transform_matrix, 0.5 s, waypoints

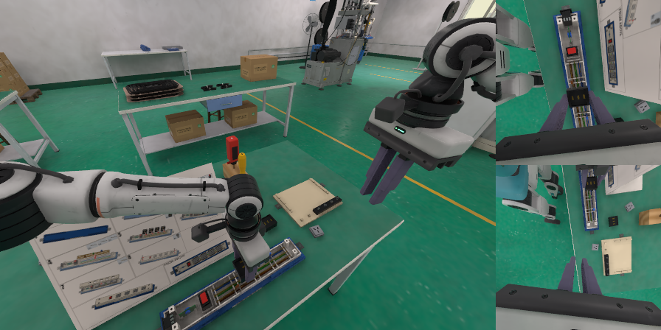R 350 -339 1108, 0 0 -100, 100 0 0, 16. L 364 -63 898, -1 0 -100, 96 27 -1, 50. Base. Camera 154 -20 1391, 77 -19 -61, -24 -97 0
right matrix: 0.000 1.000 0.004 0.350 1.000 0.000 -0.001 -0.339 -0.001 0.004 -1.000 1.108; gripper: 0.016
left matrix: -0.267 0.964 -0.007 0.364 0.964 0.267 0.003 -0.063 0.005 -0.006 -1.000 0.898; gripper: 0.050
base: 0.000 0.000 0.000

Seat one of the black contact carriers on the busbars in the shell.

right matrix: -0.013 1.000 0.006 0.350 1.000 0.013 -0.001 -0.341 -0.001 0.006 -1.000 1.108
left matrix: -0.275 0.961 -0.007 0.364 0.961 0.275 0.006 -0.063 0.007 -0.005 -1.000 0.876; gripper: 0.040
